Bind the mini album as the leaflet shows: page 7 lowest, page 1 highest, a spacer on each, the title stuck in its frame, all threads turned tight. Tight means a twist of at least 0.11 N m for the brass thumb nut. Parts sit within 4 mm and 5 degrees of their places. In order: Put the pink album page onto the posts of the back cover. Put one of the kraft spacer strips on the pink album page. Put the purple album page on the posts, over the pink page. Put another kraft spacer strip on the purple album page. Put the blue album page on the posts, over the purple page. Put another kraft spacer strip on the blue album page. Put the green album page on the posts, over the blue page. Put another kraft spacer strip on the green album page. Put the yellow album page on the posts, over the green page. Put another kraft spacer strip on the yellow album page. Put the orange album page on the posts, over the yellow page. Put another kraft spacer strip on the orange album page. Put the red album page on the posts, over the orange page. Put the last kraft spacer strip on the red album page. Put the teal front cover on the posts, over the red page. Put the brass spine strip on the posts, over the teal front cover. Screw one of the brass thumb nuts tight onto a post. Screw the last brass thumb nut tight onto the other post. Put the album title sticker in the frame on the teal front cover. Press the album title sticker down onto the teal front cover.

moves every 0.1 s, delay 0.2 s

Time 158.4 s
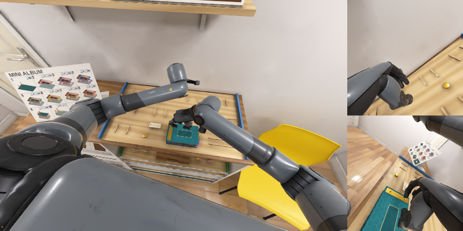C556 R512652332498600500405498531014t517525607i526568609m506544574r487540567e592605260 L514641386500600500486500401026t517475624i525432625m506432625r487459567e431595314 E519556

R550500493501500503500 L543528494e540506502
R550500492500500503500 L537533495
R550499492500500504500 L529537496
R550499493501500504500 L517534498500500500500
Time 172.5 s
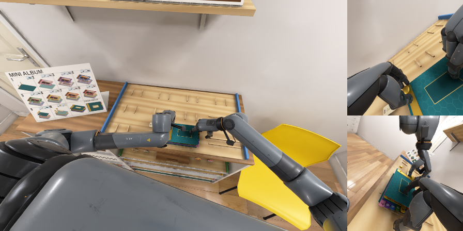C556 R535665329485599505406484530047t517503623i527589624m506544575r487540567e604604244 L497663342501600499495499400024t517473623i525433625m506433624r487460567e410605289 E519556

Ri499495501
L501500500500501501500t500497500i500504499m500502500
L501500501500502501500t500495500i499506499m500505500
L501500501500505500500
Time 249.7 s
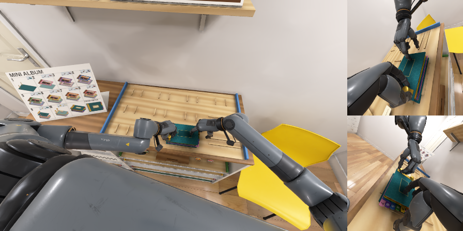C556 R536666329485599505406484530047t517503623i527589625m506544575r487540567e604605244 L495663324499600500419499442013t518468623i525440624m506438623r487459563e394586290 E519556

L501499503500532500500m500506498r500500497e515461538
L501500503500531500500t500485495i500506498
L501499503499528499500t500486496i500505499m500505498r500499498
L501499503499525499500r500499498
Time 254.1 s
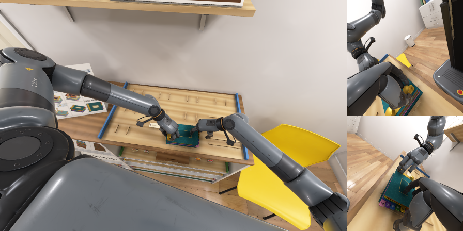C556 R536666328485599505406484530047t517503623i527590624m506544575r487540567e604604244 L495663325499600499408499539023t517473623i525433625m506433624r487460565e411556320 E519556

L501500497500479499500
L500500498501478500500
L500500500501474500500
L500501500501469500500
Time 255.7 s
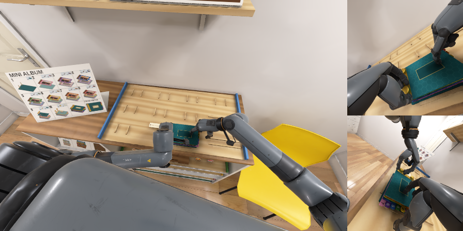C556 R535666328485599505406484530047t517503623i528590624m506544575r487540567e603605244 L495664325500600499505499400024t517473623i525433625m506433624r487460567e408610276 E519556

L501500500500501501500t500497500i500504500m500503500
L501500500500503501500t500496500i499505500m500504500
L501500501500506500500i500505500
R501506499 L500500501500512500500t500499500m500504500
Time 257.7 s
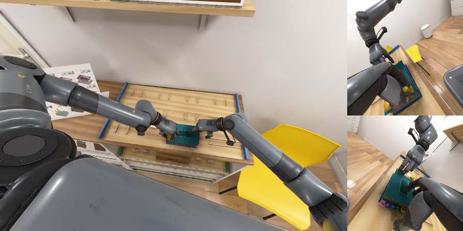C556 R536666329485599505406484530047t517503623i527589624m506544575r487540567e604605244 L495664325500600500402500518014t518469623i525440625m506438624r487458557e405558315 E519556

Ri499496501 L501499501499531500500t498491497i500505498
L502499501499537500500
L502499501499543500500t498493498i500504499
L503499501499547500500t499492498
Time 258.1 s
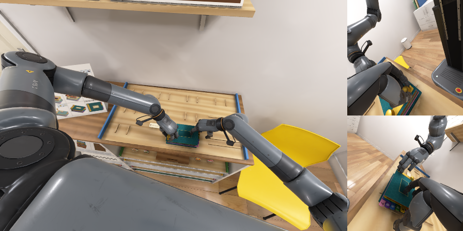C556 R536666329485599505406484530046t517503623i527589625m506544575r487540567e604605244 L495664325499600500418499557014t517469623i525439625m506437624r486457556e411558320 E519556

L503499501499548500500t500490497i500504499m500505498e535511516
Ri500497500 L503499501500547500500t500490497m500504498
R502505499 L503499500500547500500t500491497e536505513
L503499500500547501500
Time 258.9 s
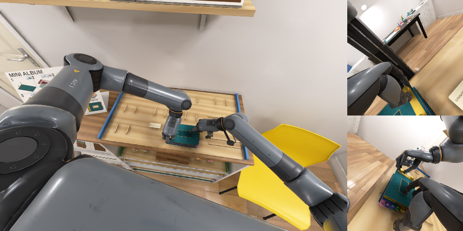C556 R536666328485599504406484530047t517503623i527589625m506544575r487540567e604604243 L495663325500600500541500591014t517469623i525440625m506438624r486457556e437566329 E519556

Ri500497500 L503499499500547501500
L502499498500547500500e521491503
L502500498500545500500e520487503
L501500498500530500500
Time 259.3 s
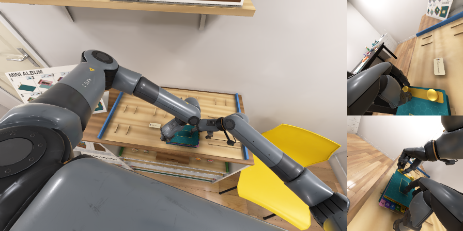C556 R536666328485599504406484530047t517503623i527590624m506544575r487540567e604604243 L495663326500600499590500543013t517468623i525439624m506437624r486457556e447565331 E519556

Ri500497501 Lt499490497i500505498
hold
L501500499500501501500t499491497
Li500505499
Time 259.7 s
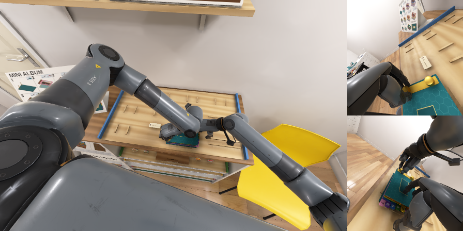C556 R536666328485599504406484530047t517503623i528590624m506544575r487540567e604604243 L495663326500600500600500510013t517468623i525439624m506437624r486457556e452561332 E519556

L501499499t499490497
Ri500496500 Lt499491498m500505498
L500500499500496500500t500497499i500502499m500502499
L500500499500491500500t500501500i500500499m500499500
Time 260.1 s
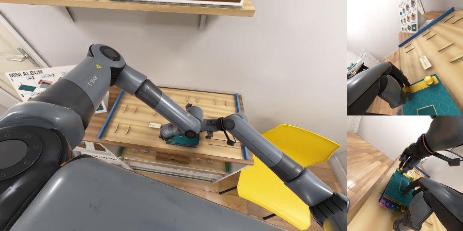C556 R536666328485599504406484530047t517503623i528590625m506544575r487540567e604604243 L495663325499600500600501509014t517468623i525439625m506437624r486457556e452561332 E519556

L500499499500475500500t500501500i500499500
L500499499500459500500t500501500i500498500m500498500e488505499
L500500500500451500500t500502500i500498500m500498500
L500500501500449500500i500498500
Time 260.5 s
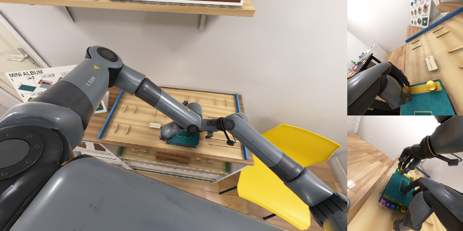C556 R536666328485599505406484530047t517503623i528590624m506544575r487540567e604604244 L495663325500600500593500536017t517470623i525437625m506436624r486457556e451562332 E519556

L499500500499448500500e473502496
L499499500499449500500
L500499501500450500500i500499500r500501502
L500501500500449500500t500501500r500502504e464497491
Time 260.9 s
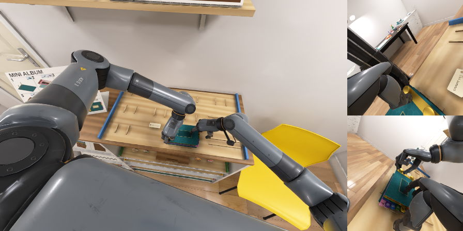C556 R536666328485599504406484530047t517503623i528590624m506544575r487540567e604605243 L495663325499600500542501591021t517472623i525435625m506434624r486457556e441564331 E519556

L499501500500449500500i500498500m500499500r500502506
Ri499495500 L499500500500449500500r500502506
L499500500500449499500r500501505e462488484
L499500500501450499500r500500504
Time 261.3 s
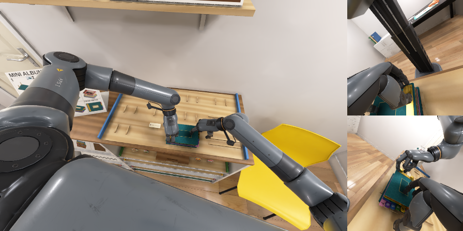C556 R536666328485599505406484530047t517503623i528590624m506544575r487540567e604604243 L495663325498600499467500594022t517473623i525434625m506434624r487459561e426563327 E519556

L500500500501457500500r500500503
L500501499500464500500e482486490
L500501500501468499500e492481496
R501506500 L501501500501473499500
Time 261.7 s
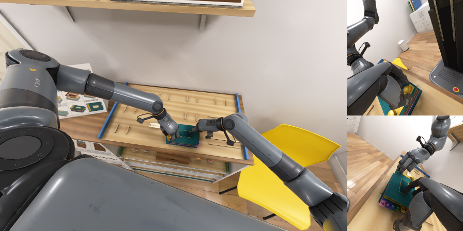C556 R536666328485599505406484530047t517503623i527589624m506544575r487540567e604605244 L495663325498600499414499551023t517473623i525433625m506433624r487460566e413558321 E519556

L502500498500478499500e484504488
R502505499 L501500497500480499500
Ri499496501 L499500499500480500500
L499501500501476500500
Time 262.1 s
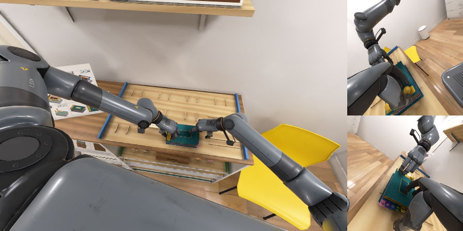C556 R535666329485599505406484530047t517503623i527589624m506544575r487540567e603605244 L495663325499600499401499514023t516473623i525433625m506433624r487460566e408555318 E519556

L501501500501472500500
L501501500501468500500
L501500500502466500500e485544459
L500500500502462500500
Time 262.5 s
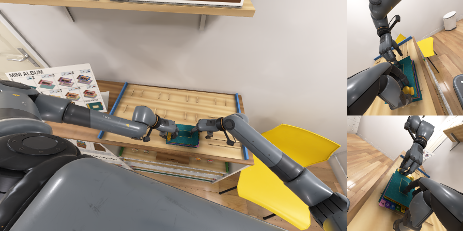C556 R536666328485599505406484530047t517503623i527589625m506544575r487540567e604605244 L495663325499600498403498476024t516473623i525433625m506433624r487460566e398568305 E519556

L500500501501458500500
L501500501501454500500
L501501501501451501500e520550470
L501501501501450501500
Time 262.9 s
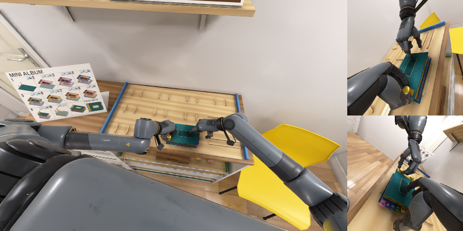C556 R536666329485599505406484530047t517503623i527589625m506544575r487540567e604605244 L495663325500600498433498426024t516473623i525433625m506433624r487460566e394586289 E519556

L502500501501450501500
L501500500501464502500
L501500499501484502500
hold
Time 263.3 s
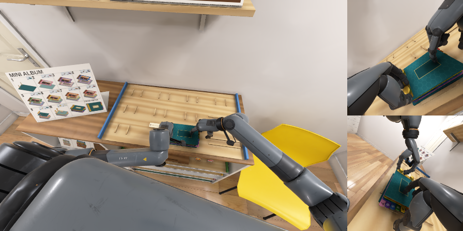C556 R536666328485599505406484530047t517503623i527589625m506544575r487540567e604604244 L495663325501600498499498400024t517473623i525433625m506433624r487460566e405607277 E519556

hold
hold
hold
L501500501500502500500t500497500i500504500m500503500
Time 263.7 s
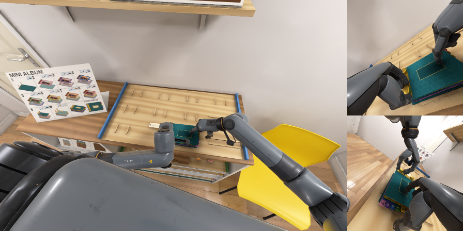C556 R536666328485599505406484530047t517503623i527589625m506544575r487540567e604604244 L495663325500600499506499400024t517473623i525433625m506433624r487460566e410612275 E519556

L501500501500505500500t500495500i500505500m500504500
L500500501500511500500m500504500e489489508
L500500501500518500500t500501500i500505500m500505500
L500500501500530500500m500505500
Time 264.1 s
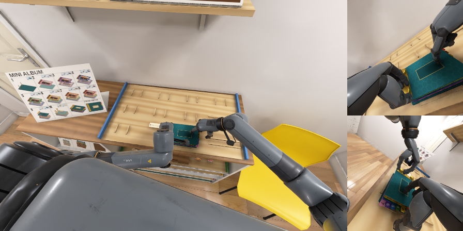C556 R536666328485599505406484530047t517503623i527590625m506544575r487540567e604604244 L495663325499600500501500400018t516471624i525437625m506436624r487460566e409611275 E519556

L500500501499540500500t500495498i500502499m500501499
Ri500496500 L499500500499544499500t501482495i500506497m500504497r500500498e472454524
L499499500499544499500t503472491i499511496m500508496r500500497
L500499501499541499500t503472489i499513495m500510495
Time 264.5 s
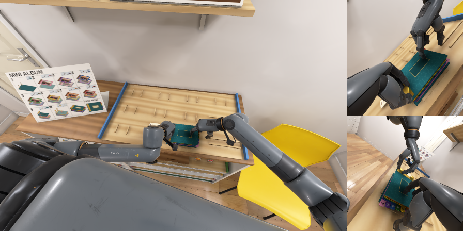C556 R536666328485599505406484530047t517503623i527589625m506544575r487540567e604604244 L495663325499600499454499411016t517472623i525439625m506439624r487460566e400600281 E519556

L501499502499538499500t503474490m500511495r500500497
L501499502500534499500i499514495r500500497
L501500502500532499500
L501500502499532499500t503475490i499513495r500500497
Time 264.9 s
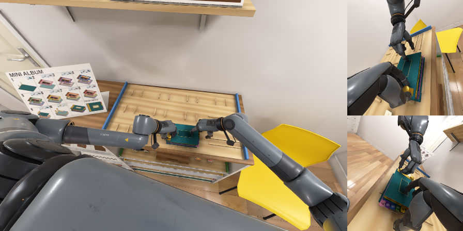C556 R536666329485599505406484530047t517503623i527589624m506544575r487540567e604605244 L495663325499600499412499452012t517468623i525439624m506439624r487460563e394582293 E519556

L501499502499530499500t503476491m500510496
L501499502500527500500t502477492i499512496r500499497e522463535
Ri500497500 L501500502500524500500m500509496
L501500502500523500500t502478492r500499498
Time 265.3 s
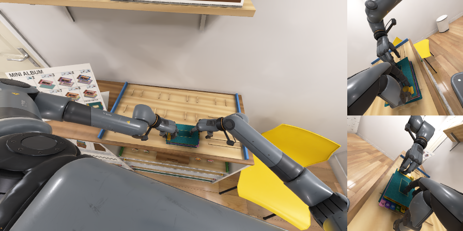C556 R536666328485599505406484530047t517503623i527589624m506544575r487540567e604605244 L495663325500600499400499495013t517468623i525439624m506439624r487460560e398567306 E519556

L501500503500524500500t502479492i499511496r500499498e524481522
L501500503500525500500t502480493r500499499e514499511
L501499502499526500500m500508497r500499499e508511505
L501499502499530500500t502480493i499512496
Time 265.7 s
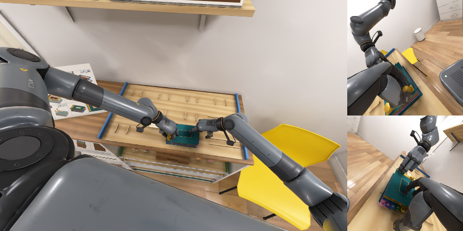C556 R536666329485599505406484530047t517503623i528590624m506544575r487540567e603604244 L494663325499600500405499530013t517468623i525438625m506439624r487458557e408555318 E519556

L501499502499538500500
L502499501500539500500
L502500501500532500500
Ri499496501 L502500501499526500500
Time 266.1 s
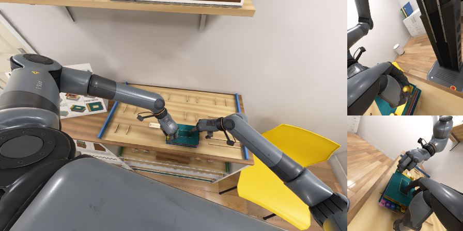C556 R536666328485599505406484530047t517503623i528590624m506544575r487540567e604604244 L495663325499600499430500572013t517468623i525438625m506438624r486458556e413561321 E519556

L502500501499524500500e519504509
L501500501500524500500
L501500501500524500500
L502500501500524500500
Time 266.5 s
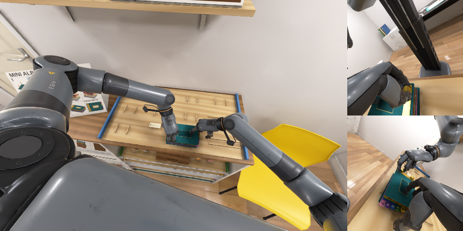C556 R536666328485599505406484530047t517503623i527589624m506544575r487540567e604604244 L495663325500600499463501593013t517468623i525438625m506438624r486458556e421564325 E519556

L501500500500523500500
L501500500500523500500e518501506
L501500501500524500500
L501500501500524500500
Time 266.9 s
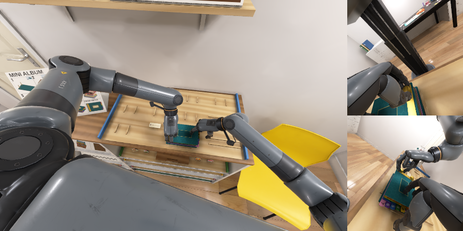C556 R536666328485599505406484530047t517503623i527590625m506544575r487540567e604604244 L495663325500600499497501600013t517468623i525438625m506438624r486458556e428566327 E519556

L501500500500523500500t501481494m500509496
L501500500500523501500e517500504
L501500500500523501500
L501500500500523500500
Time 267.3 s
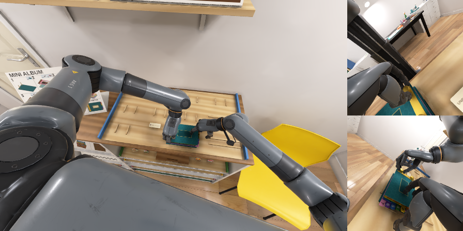C556 R536666328485599505406484530047t517503623i527590625m506544575r487540567e604604244 L495663325500600499532500595013t516468623i525439625m506439624r486458556e435566329 E519556

L501500500500523500500
L501500500500523500500e515497503
L501500500499523500500t502482494i499511496m500508496
L501500501499523500500
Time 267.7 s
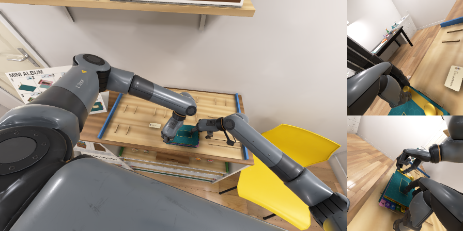C556 R536666328485599505406484530047t517503623i527590625m506544575r487540567e604604244 L495663325500600500562500578013t516468623i525439625m506439624r486458556e441567330 E519556

L501500500500523500500
L500500500500523500500
L500500500500523500500
L501500500500523500500e512492502
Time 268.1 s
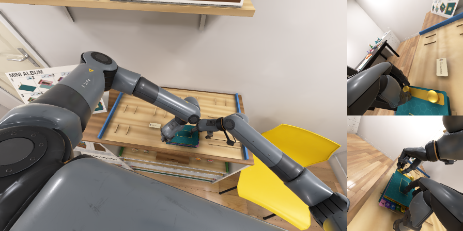C556 R536666328485599505406484530047t517503623i527590625m506544575r487540567e604604244 L495663325500600499585501552013t516468623i525439625m506438624r486458556e446566331 E519556

Ri499495500 L500500500500523500500e514487503
L500500500500518500500
Lt503481493m500509496
L500500501500502500500
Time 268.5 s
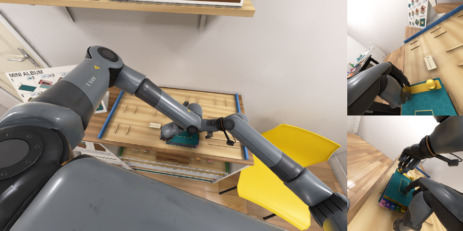C556 R536666328485599505406484530047t517503623i527589624m506544575r487540567e604604244 L495663325500600499598500521013t516468623i525439624m506438624r486458556e451562332 E519556

hold
Lt502480493i499512496
hold
hold
L499500500
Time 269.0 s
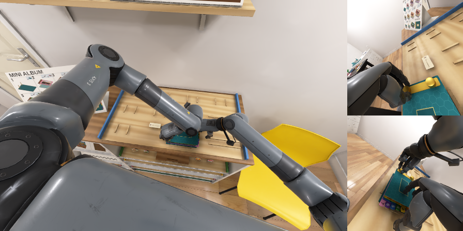C556 R536666328485599505406484530047t517503623i527589624m506544575r487540567e604604244 L495663325500600499599500516013t516468623i525439624m506438624r486458556e452562332 E519556

hold
hold
L499500501500499500500t501489497i500506498m500505498
Ri499495501 L499500501500498500500t500499500i500500501m500501500
L499500501500498501500t500501500i500499500m500499500
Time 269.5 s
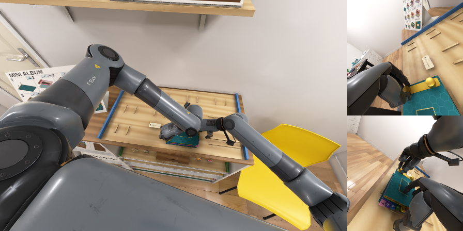C556 R535666328485599505406484530047t517503623i527590624m506544575r487540567e604604244 L495663325500600499599500517013t516468623i525439624m506438624r486458556e451561332 E519556

L500500501500498501500t500501500i500498500m500498500
L500501501500497500500t500501499i500497499m500497499
L500501501500495500500t500502500i500497500m500497500
L500500501500493500500t501502500i500497500m500497500
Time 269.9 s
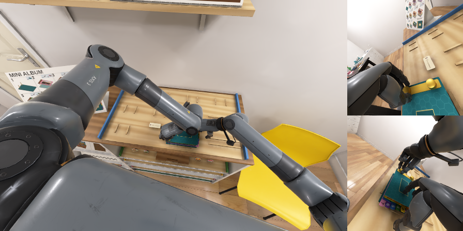C556 R536666329485599505406484530047t517503623i527590625m506544575r487540567e604604244 L495663325499600500598501520017t516471624i525437625m506437624r486458556e451562332 E519556

L500500500500489500500m500499500
L500500500500476500500i500498500m500499500r500501504
L500500500500462500500r500502506
L499500501500456500500m500499501r500503507
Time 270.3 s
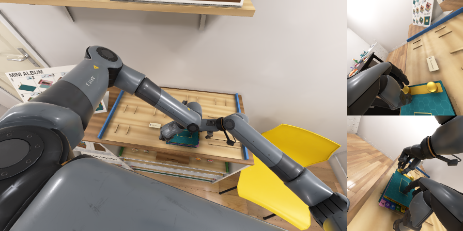C556 R536666328485599505406484530047t517503623i527589625m506544575r487540567e604604244 L495663325499600500594501535022t516473623i525434625m506434624r486458556e451562332 E519556

L499500501500455500500r500501506e478502497
L500500501500455500500r500500504
L500500500500455499500r500499503
L500501500499455499500e471498494
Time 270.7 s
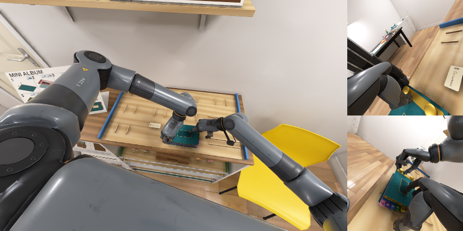C556 R536666328485599505406484530047t517503623i527589625m506544575r487540567e604605244 L495663325499600500553500585023t517473623i525433625m506433625r487460564e443565331 E519556

L500501500499455500500r500500501
Ri499495500 L500500501500455500500
L499501500500458500500
L499500500500474499500e481494493
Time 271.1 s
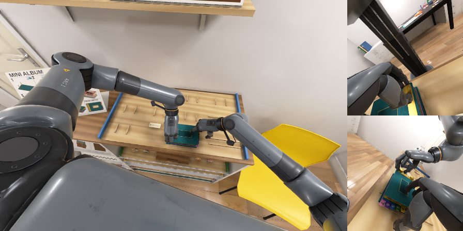C556 R536666328485599505406484530047t517503623i527589625m506544575r487540567e604604244 L495663325499600499488501599023t517473623i525433625m506433625r487460566e431564328 E519556

L500500500500491499500
Ri500496500
hold
L500500500500500500500
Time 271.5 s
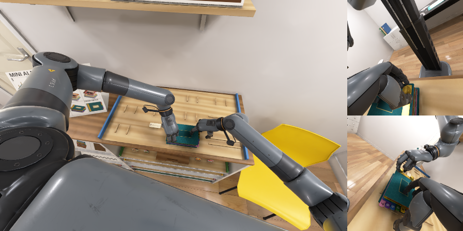C556 R536666329485599505406484530046t517503623i527589625m506544575r487540567e604605244 L495663325499600499457500590023t517473623i525433625m506433625r487460567e422562325 E519556

hold
L500501501t500496500i500505500m500505500
L501501501500501500500
L501500501t500496500i500505500m500506500
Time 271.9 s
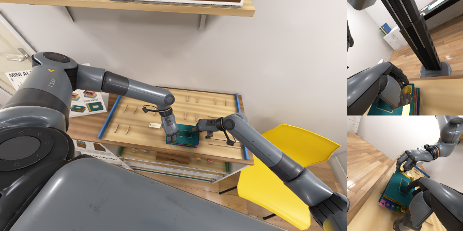C556 R536666328485599505406484530047t517503623i527589624m506544575r487540567e604604244 L495663325499600499457500590023t517473623i525433625m506433625r487460567e422562325 E519556

L500500501500501500500t500499500i500503500m500505500
L500500501500502500500t501491498i500505499m500505498r500500499
L500500501500502500500t502480493i499510496m500509495r500500497
L500500502500503500500
